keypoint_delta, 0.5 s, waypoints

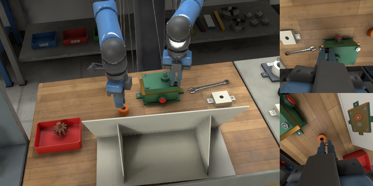R -100 771 746, 1 100 0, -20 0 -98, 12. L 99 748 824, 0 100 0, -99 0 12, 12. Base. Camera 839, -3 70 72, 100 4 0

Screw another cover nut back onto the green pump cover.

R489477525477501484518501519 L500500498524501517472501486 B500500500
